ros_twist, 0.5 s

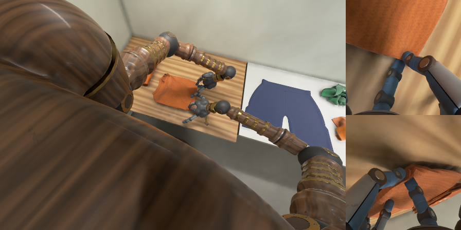R 444 132 823, -5 58 -81, -11 81 58, 2, tips 0 -8 179, 126 0 171, 0 14 181, -127 0 171. L 656 206 825, -9 53 -84, -9 84 54, 0, tips 0 10 182, 129 0 170, 0 -9 183, -129 0 170. Base. Head 38 70. Camera 80 33 1656, 26 21 -94, 61 -79 0

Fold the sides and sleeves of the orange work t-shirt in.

right_twist: {linear: {x: -0.004, y: 0.008, z: 0.032}, angular: {x: -0.11, y: 0.02, z: 0.00}}
right_gripper: {position: 0.000}
right_thumb: {thumb_x: 0.000, thumb_y: 0.000, thumb_z: 0.000}
right_index: {index_x: -0.017, index_y: 0.000, index_z: 0.010}
right_middle: {middle_x: 0.000, middle_y: 0.000, middle_z: 0.000}
right_ring: {ring_x: 0.017, ring_y: 0.000, ring_z: 0.010}
left_twist: {linear: {x: -0.002, y: 0.008, z: 0.031}, angular: {x: -0.09, y: 0.01, z: 0.02}}
left_gripper: {position: 0.000}
left_thumb: {thumb_x: 0.000, thumb_y: 0.000, thumb_z: 0.000}
left_index: {index_x: -0.020, index_y: 0.000, index_z: 0.011}
left_middle: {middle_x: 0.000, middle_y: 0.000, middle_z: 0.000}
left_ring: {ring_x: 0.022, ring_y: 0.000, ring_z: 0.010}
cmd_vel: {linear: {x: 0.000, y: 0.000}, angular: {z: 0.000}}
head: {pan: 0.00, tilt: 0.00}
